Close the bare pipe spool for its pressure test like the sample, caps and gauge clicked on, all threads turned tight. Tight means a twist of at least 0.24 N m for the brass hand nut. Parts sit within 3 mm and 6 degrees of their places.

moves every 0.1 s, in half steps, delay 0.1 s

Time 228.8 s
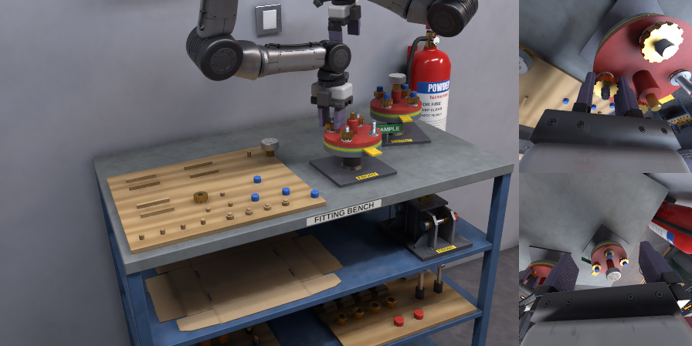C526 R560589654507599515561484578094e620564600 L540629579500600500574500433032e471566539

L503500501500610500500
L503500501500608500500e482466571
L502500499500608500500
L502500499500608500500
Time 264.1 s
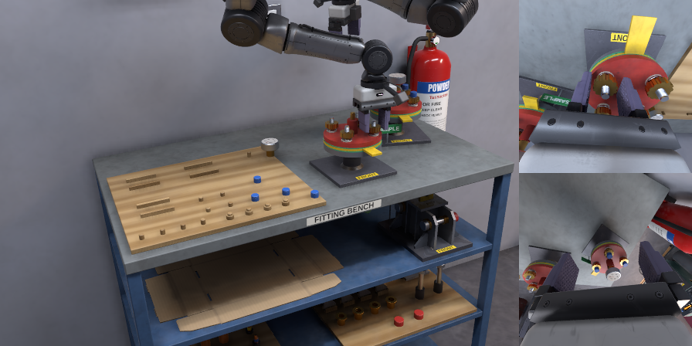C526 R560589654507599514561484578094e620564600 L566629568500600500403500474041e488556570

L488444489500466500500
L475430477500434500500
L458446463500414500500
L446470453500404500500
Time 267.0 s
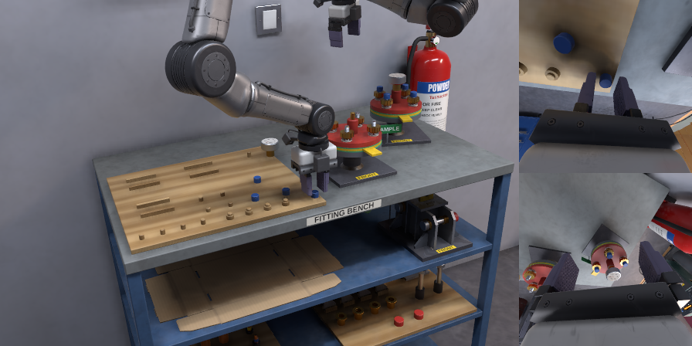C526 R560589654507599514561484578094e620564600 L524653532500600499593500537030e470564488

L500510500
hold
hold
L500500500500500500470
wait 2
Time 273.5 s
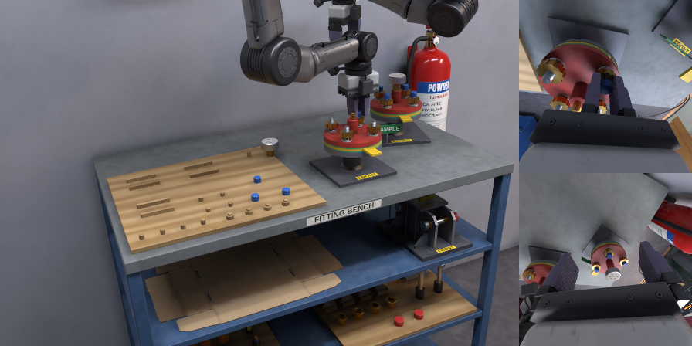C526 R560589654507599514561484578094e620564600 L559625586500600501593500537018e502571527

hold
hold
L501498502
L500486500
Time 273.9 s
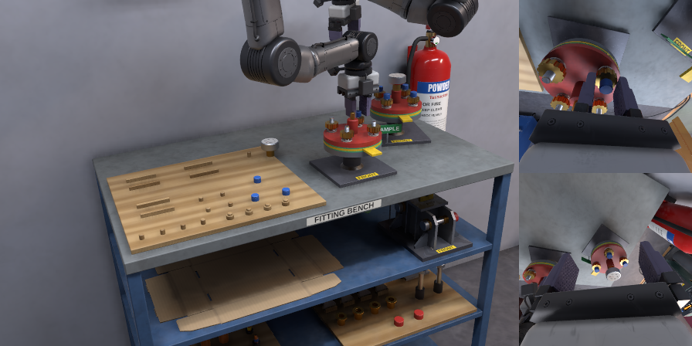C526 R560589654507599514561484578094e620564600 L558625586500600500593500537030e502571527

L497468499
L485448488
L472436473
L453454454
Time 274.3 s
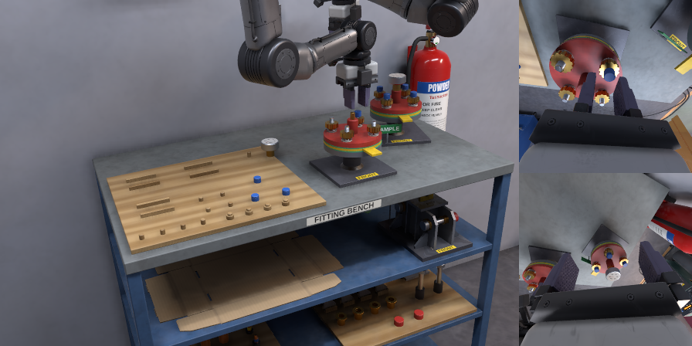C526 R560589654507599514561484578094e620564600 L556616584500600501593499537030e501571525

L437484439
L429510431e428500435
L429526431e426494436
L430534435e430488437
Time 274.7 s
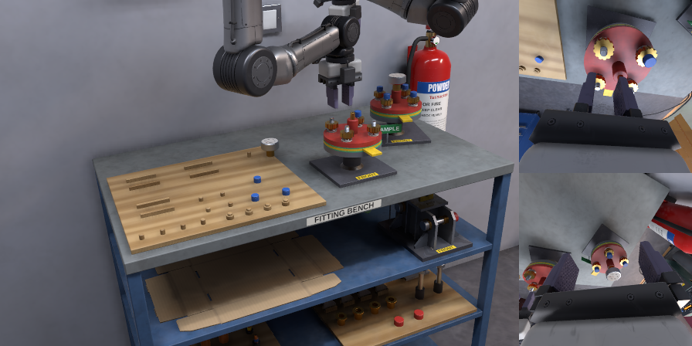C526 R560589654507599514561484578094e620564600 L545613573500600500593499537030e489572513

L432540436e435482437
L434546435e438478441
L435548437e441476444
L436550439e443474449
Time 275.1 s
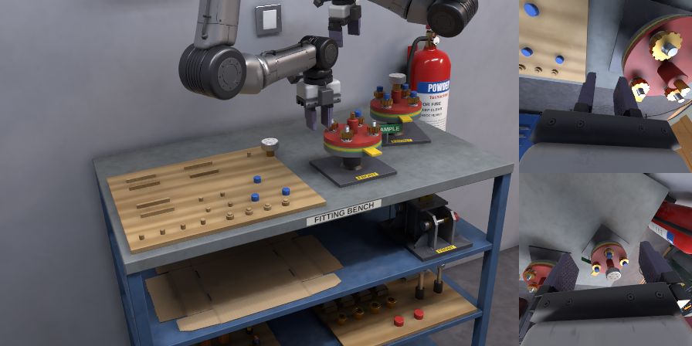C526 R560589654507599514561484578094e620564600 L528623557500600500593500537030e474568499

L438552441e449472454
L441558442e455472460
L443562443
L451568453
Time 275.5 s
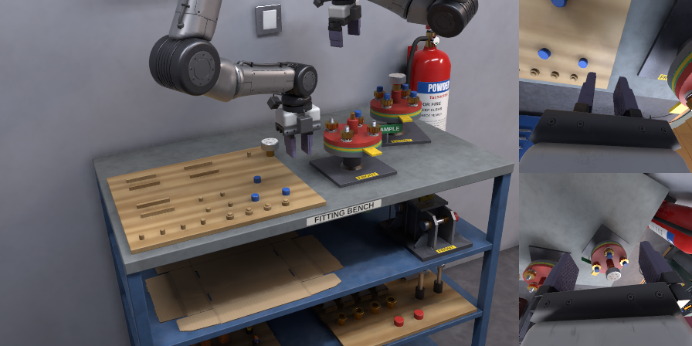C526 R560589654507599514561484578094e620564600 L515635544500600500593500537030e462562489

L460570463
L475558477
L490540489
L499520498
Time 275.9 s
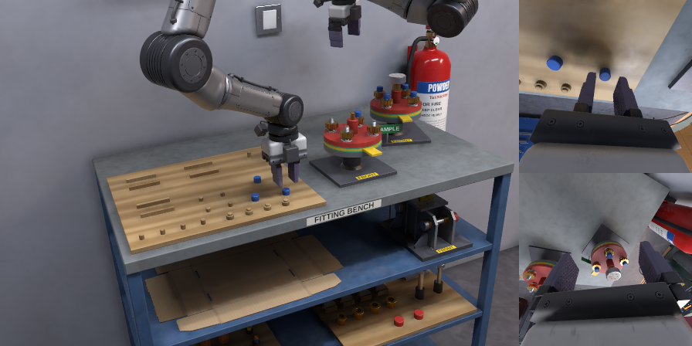C526 R560589654507599514561484578094e620564600 L507649537500600500593500537030e459560486

hold
hold
L498512501
L498524501
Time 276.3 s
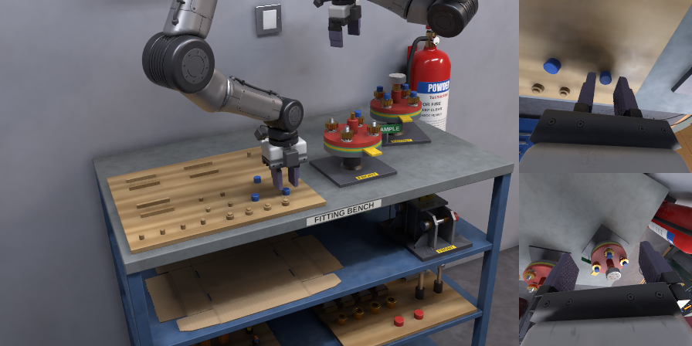C526 R560589654507599514561484578094e620564600 L507651537500600500593500537030e460560486

L501524502
L500518500
L500510500
hold
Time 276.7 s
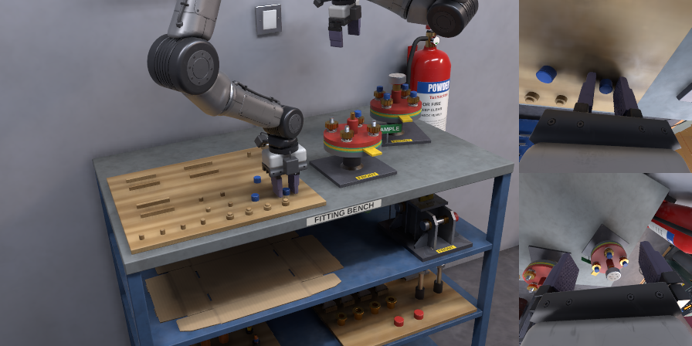C526 R560589654507599514561484578094e620564600 L507655537500600500593500537030e462562488

hold
L500500500498500501470
hold
hold
hold
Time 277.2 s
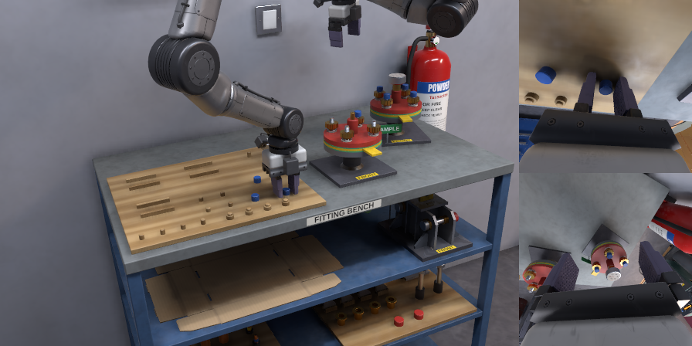C526 R560589654507599514561484578094e620564600 L507656537500600500593500537030e462562488

hold
hold
hold
hold
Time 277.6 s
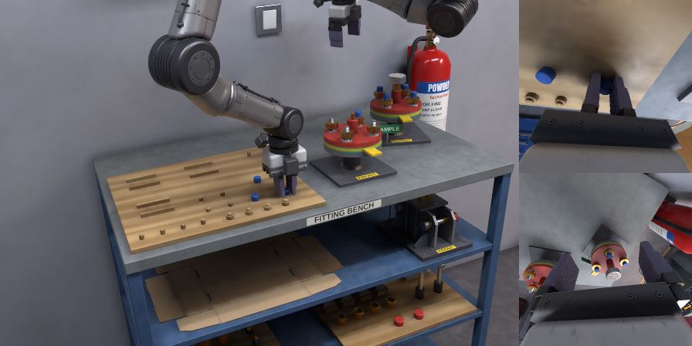C526 R560589654507599514561484578094e620564600 L507656537500600500593500537018e462562488

L501486502
L504470505e487494498
L515450520e491496503
L529436537e501504508
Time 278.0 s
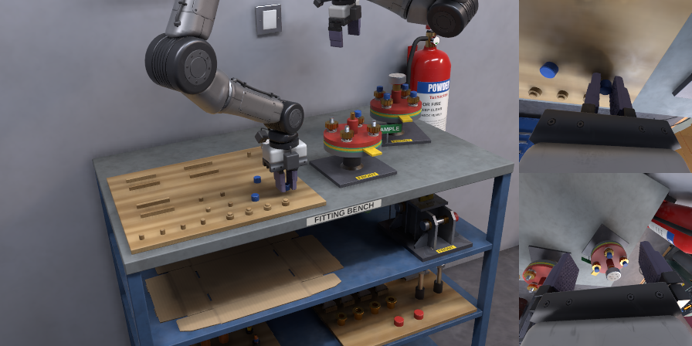C526 R560589654507599514561484578094e620564600 L508651538500600499593500537018e461561488

L542432549e513512519
L546436556
L549440564
L551442565
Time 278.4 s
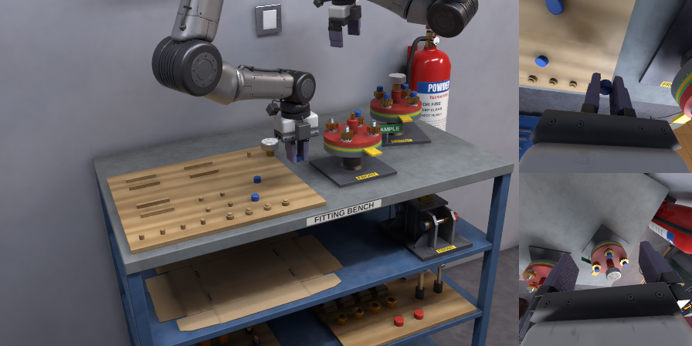C526 R560589654507599514561484578094e620564600 L517637549500600500593500537018e463563491

L551446565
L552448567
L552450569e545520561
L554454568e547518565
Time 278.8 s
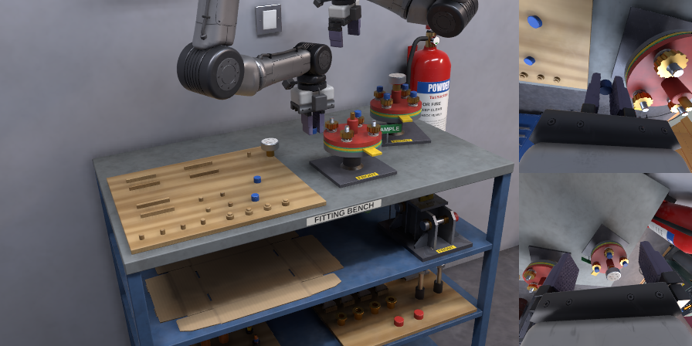C526 R560589654507599514561484578094e620564600 L528625563500600499593500537018e473568501

L554466568e554514566
L552482563e552510561
L535502543
L516518522
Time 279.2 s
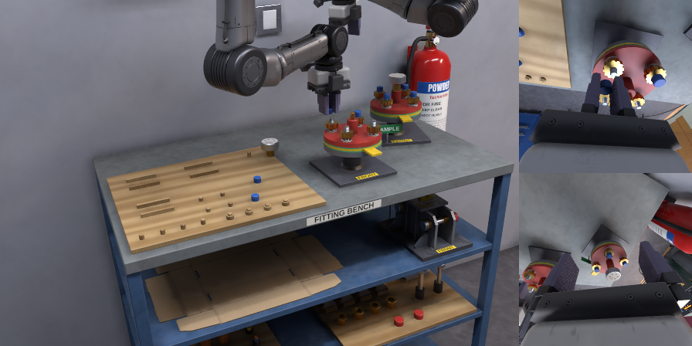C526 R560589654507599514561484578094e620564600 L538619576500600499593500537018e484572515

L504518505
L500510500
hold
L497502499
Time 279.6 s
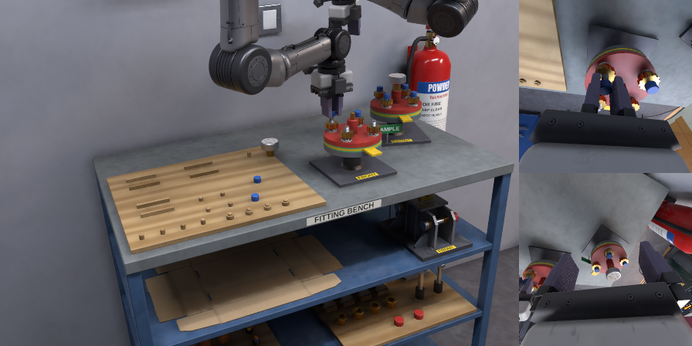C526 R560589654507599514561484578094e620564600 L540622579500600500593500537018e486572518

hold
L500502500
hold
hold
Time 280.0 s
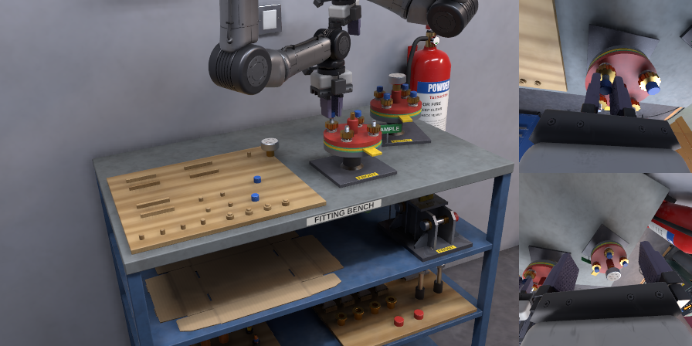C526 R560589654507599514561484578094e620564600 L540622579500600500593500537018e486572518

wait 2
L500502500
L500504500
L500506500
L500508500
L500510500
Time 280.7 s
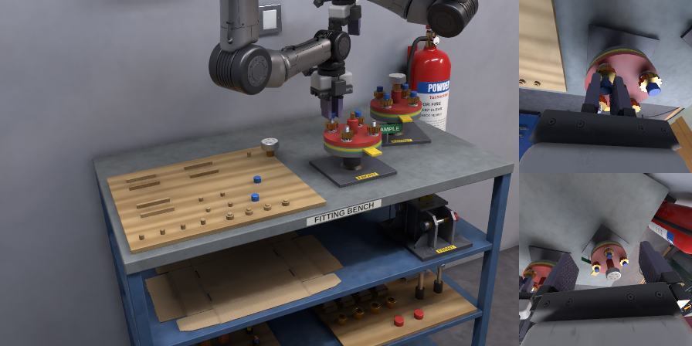C526 R560589654507599514561484578094e620564600 L540623579500600499593500537018e486572518

L500512500
L500512500
L500512500
L500514500
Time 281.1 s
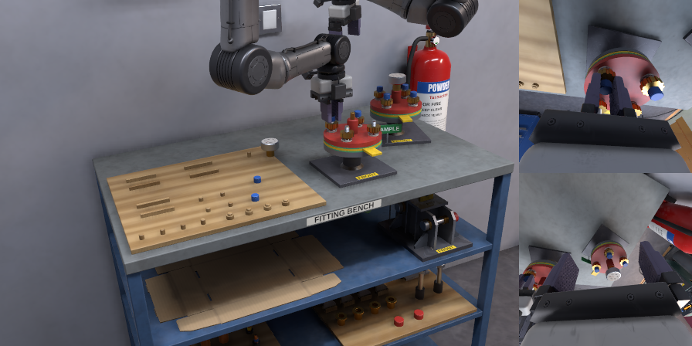C526 R560589654507599514561484578094e620564600 L540625579500600500593500537018e487572518

L500518500
L500520500
L500520500
L500518500
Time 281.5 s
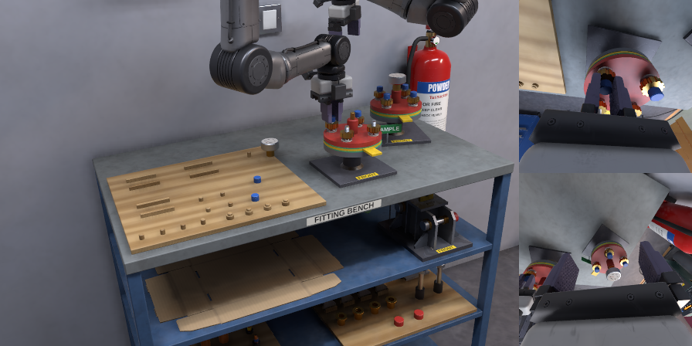C526 R560589654507599514561484578094e620564600 L540625579500600499593500537018e487572518

L500512500
L500508500
L500502500
L500498500
L500496500
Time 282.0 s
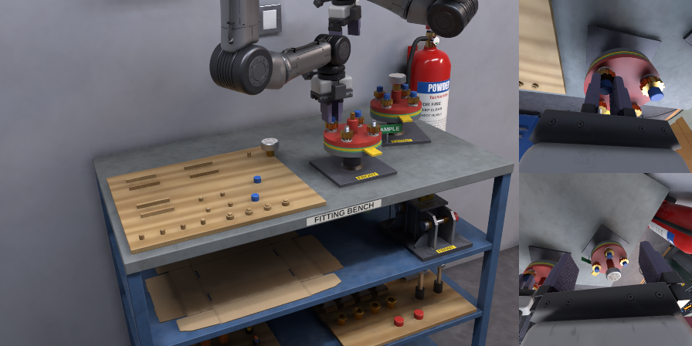C526 R560589654507599514561484578094e620564600 L540625579500600499593500537018e487572518

hold
hold
L500500500
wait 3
L500500500500500500512
hold
hold
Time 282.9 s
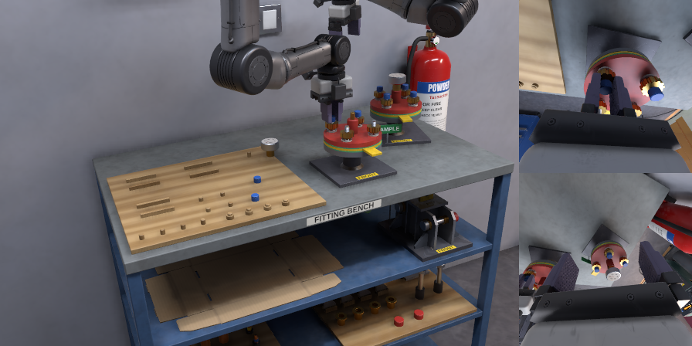C526 R560589654507599514561484578094e620564600 L540625579500600500593500537018e487572518

hold
L500498500
L497486499
L495470497
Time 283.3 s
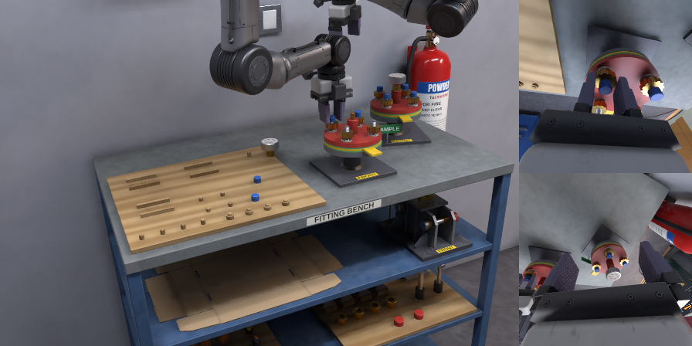C526 R560589654507599514561484578094e620564600 L540625579500600500593500537030e487572518

L470466487
L443474475
L423498465
L416522463
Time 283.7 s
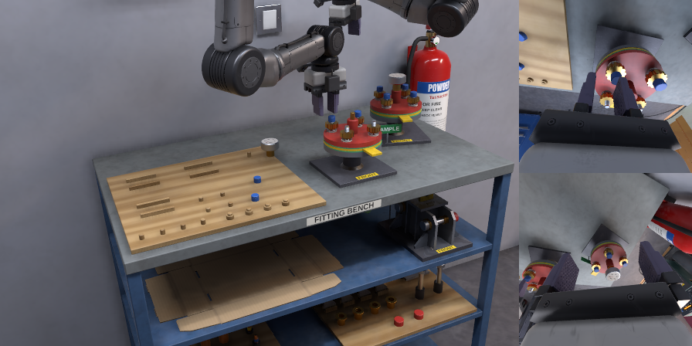C526 R560589654507599514561484578094e620564600 L534619576500600500593500537030e481571514

L413538461e428480454
L415546461e429478458
L418548464
L420552463
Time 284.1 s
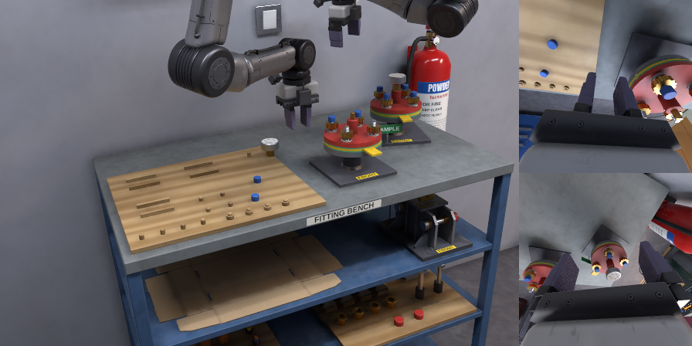C526 R560589654507599514561484578094e620564600 L516626568500600500593500537030e466567504

L421554465
L425558466
L433562470
L443566475
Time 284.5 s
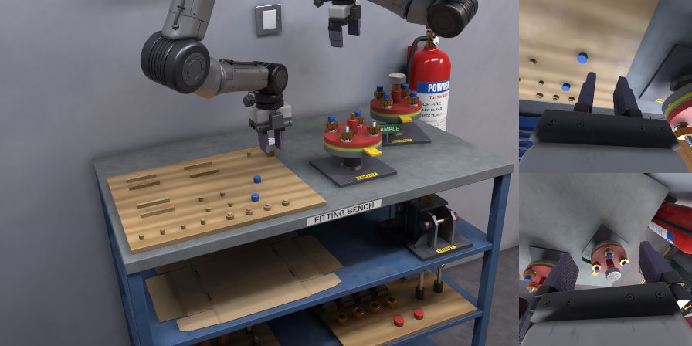C526 R560589654507599514561484578094e620564600 L498638560500600499593500537030e456562497

L463556483
L483540493
L497520499
hold
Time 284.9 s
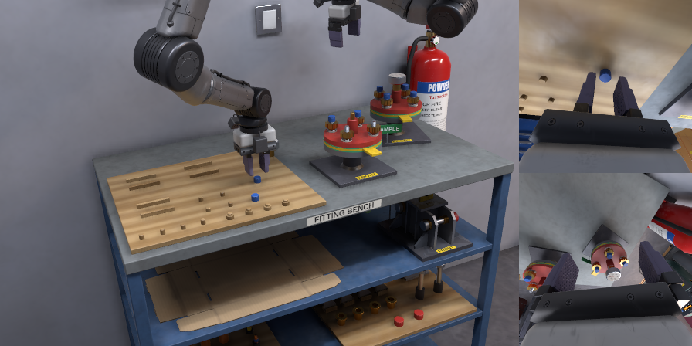C526 R560589654507599514561484578094e620564600 L490650556500600499593500537030e455561496

hold
hold
L498512501
L498524501
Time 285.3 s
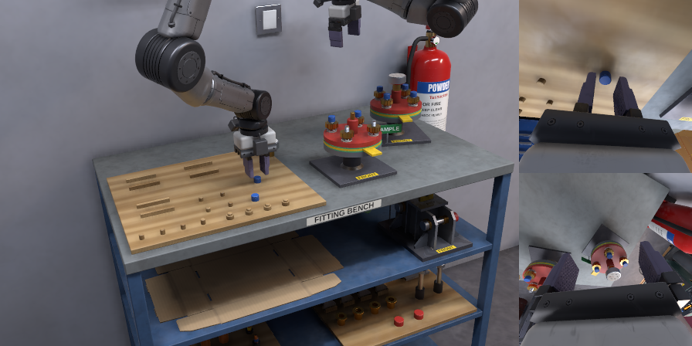C526 R560589654507599514561484578094e620564600 L490651556500600500593500537030e455561496

L500524500e504504511
L500518500
L500510500
L502504499
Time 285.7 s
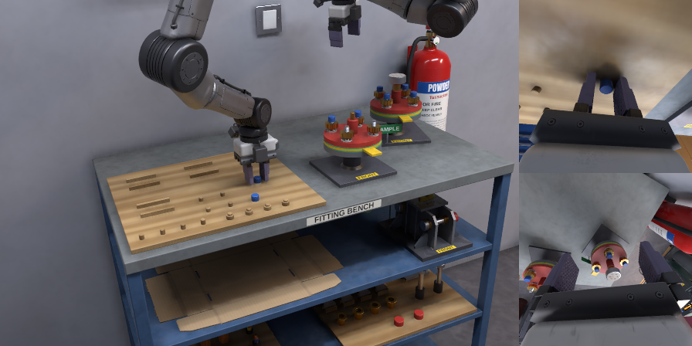C526 R560589654507599514561484578094e620564600 L489655556500600500593500537030e456562498

hold
L500500500502500499470
hold
hold
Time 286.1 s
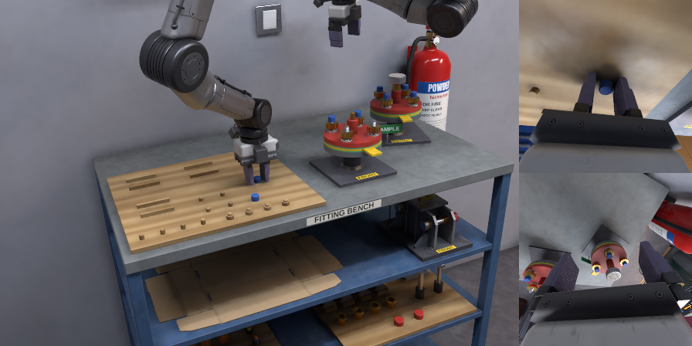C526 R560589654507599514561484578094e620564600 L490656556500600500593500537029e456562498

hold
hold
hold
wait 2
L502486499
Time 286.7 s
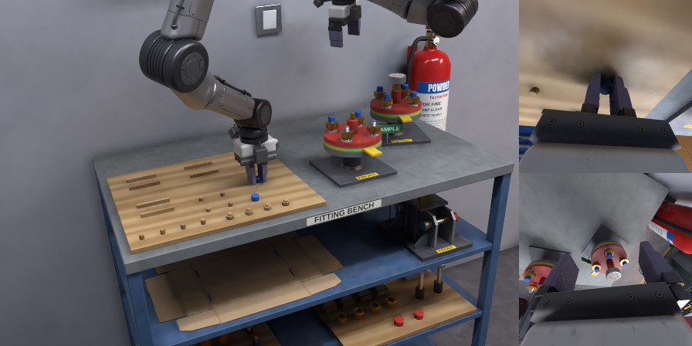C526 R560589654507599514561484578094e620564600 L490656556500600500593500537018e456562498

L507468502
L525446504
L547432508
L566430510
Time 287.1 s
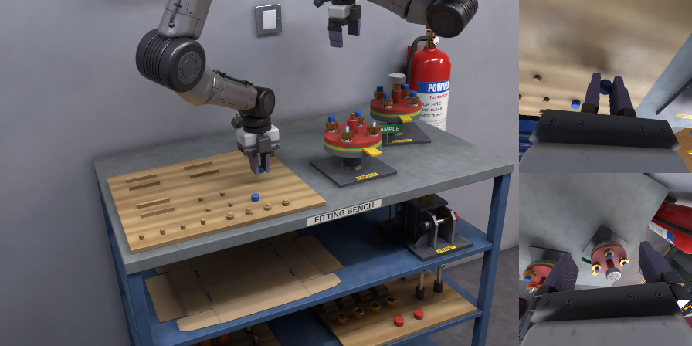C526 R560589654507599514561484578094e620564600 L493647557500600501593500537018e455562496

L578434512
L585440514e540518512
L589444515e547522520
L589448515e556522522
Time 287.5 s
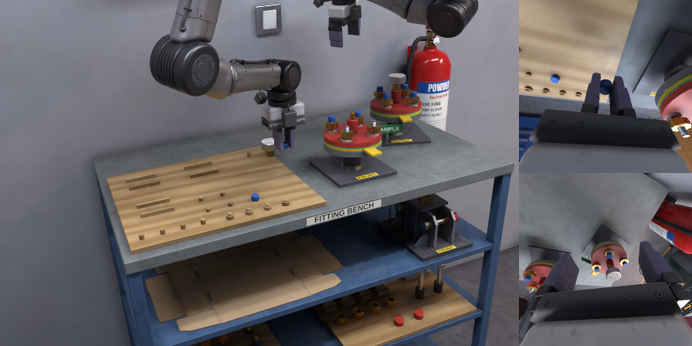C526 R560589654507599514561484578094e620564600 L508634559500600500593500537018e461564496

L591450514e562522522
L594454515e568522526
L592456516e571520529
L594458515e575516530
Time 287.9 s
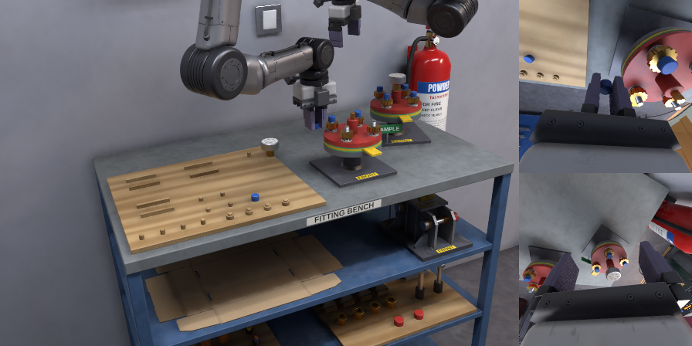C526 R560589654507599514561484578094e620564600 L531622563500600500593500537018e474569501

L595462515e580512530
L598470516e583510534
L598478516e583506534
L593502513e576500532
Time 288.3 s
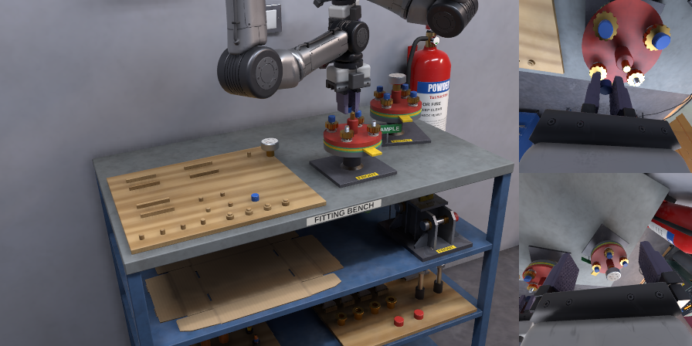C526 R560589654508599514561484578094e620564600 L549615565500600500593500537018e491572507

L580526511
L549536507
L518534503
L500522500
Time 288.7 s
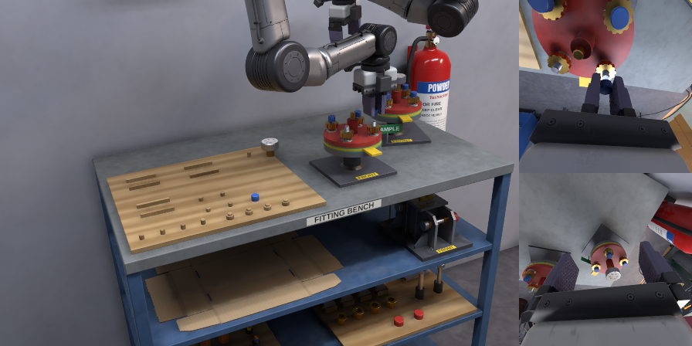C526 R560589654508599514561484578094e620564600 L566619568500600500593500537018e505571513

L498510501
L500504500
hold
hold
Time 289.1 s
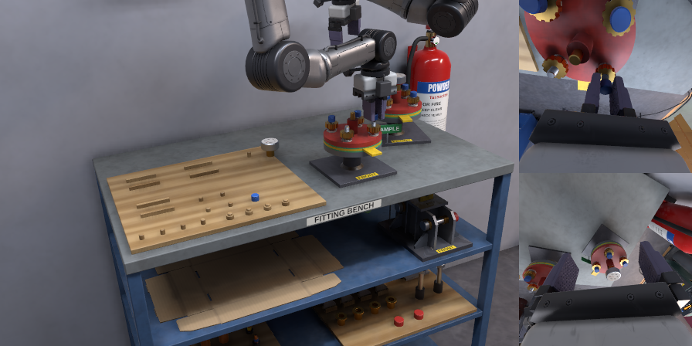C526 R560589654507599514561484578094e620564600 L566622568500600500593500537018e505571513

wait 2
L500502500
L500504500
L500506500
L500508500
L500508500
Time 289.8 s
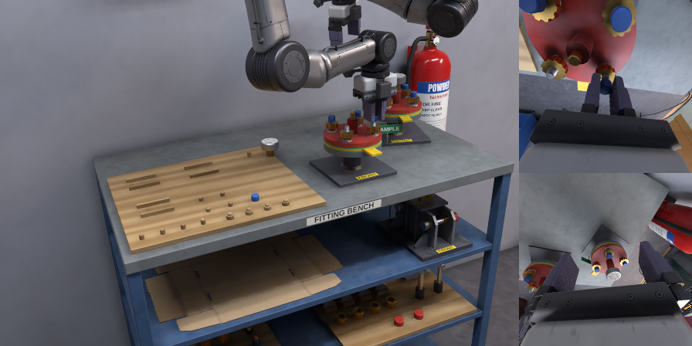C526 R560589654507599514561484578094e620564600 L566623568500600500593500537018e505571513

L500510500
L498512501
L498512501
L500510500
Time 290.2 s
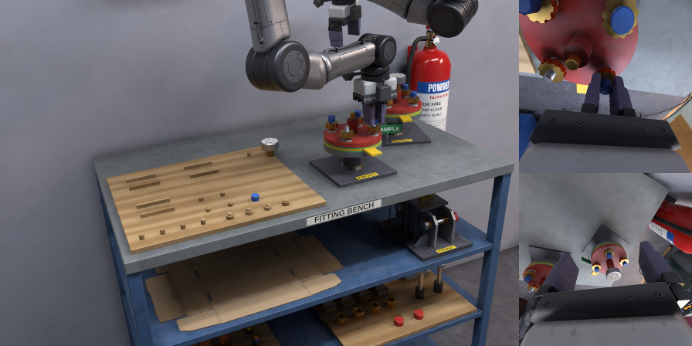C526 R560589654507599514561484578094e620564600 L566624568500600500593500537018e505571513

L500514500
L500520500
L499522498
hold
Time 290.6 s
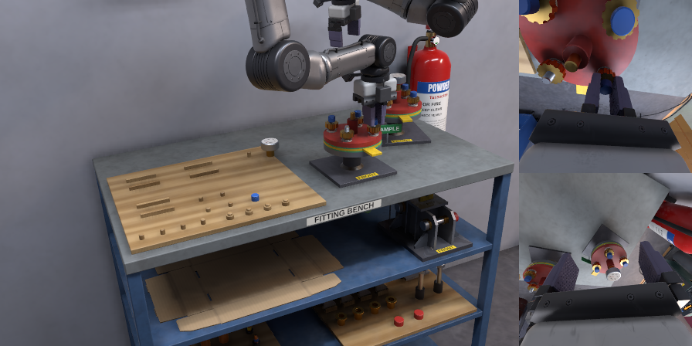C526 R560589654507599514561484578094e620564600 L566625568500600500593500537018e505571513

L498518501
L498514501
L498508501
L498504501
L498498501
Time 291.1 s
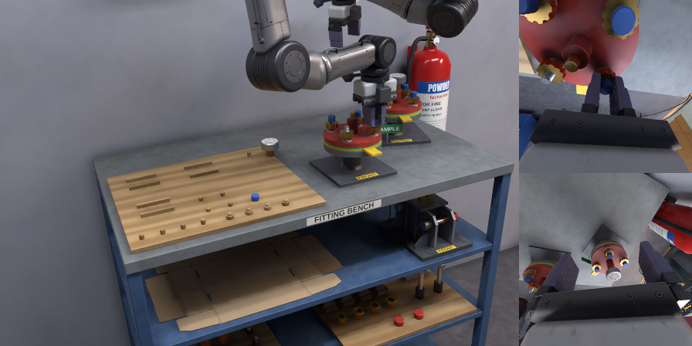C526 R560589654507599514561484578094e620564600 L566625568500600500593500537018e505571513

hold
L500496500
hold
hold
L500500500
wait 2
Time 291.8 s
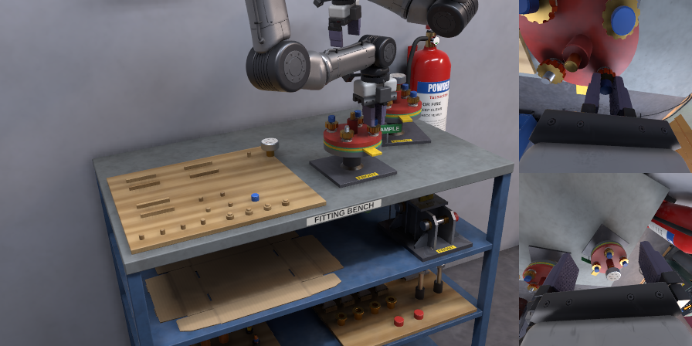C526 R560589654507599514561484578094e620564600 L566625568500600500593500537018e505571513

hold
L500500500500500500512
hold
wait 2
L500498500
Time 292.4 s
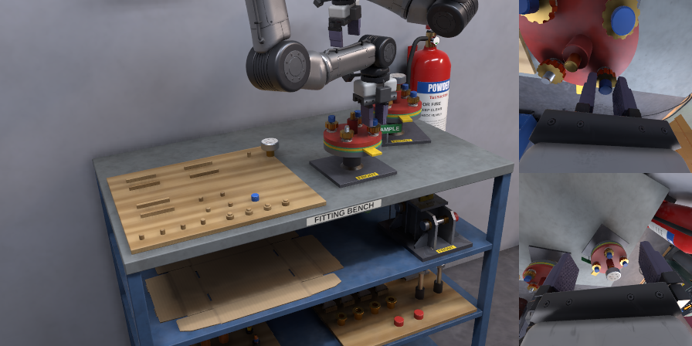C526 R560589654507599514561484578094e620564600 L566625568500600500593500537030e505571513

L497484499
L493468498
L470458487
L442458473
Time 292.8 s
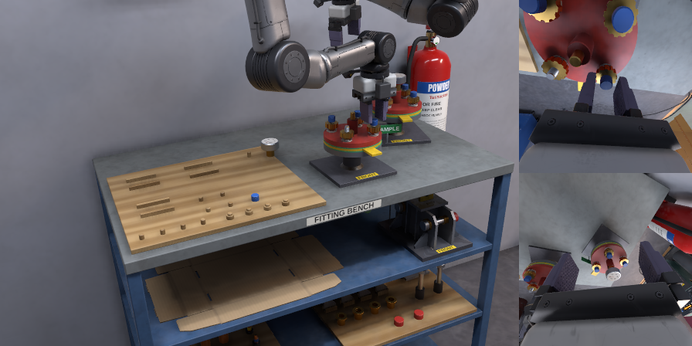C526 R560589654507599514561484578094e620564600 L565622568500600500593500537030e505571512

L417478460
L407502455e417496452
L405520454e410490452
L405530456e415484453
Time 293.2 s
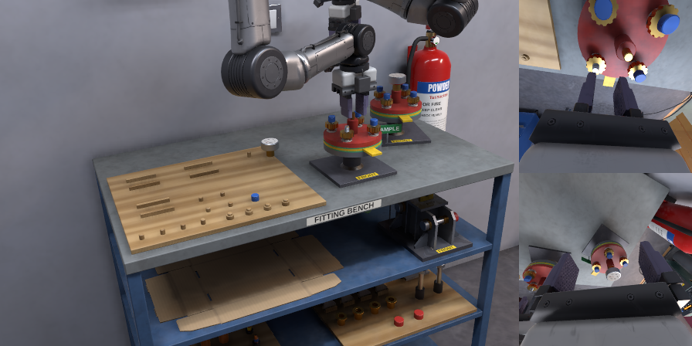C526 R560589654507599514561484578094e620564600 L552616562501600500593499537030e491571503

L407534455e419478453
L410538456e422472456
L410540456e425468459
L410542456498500501500e429466463
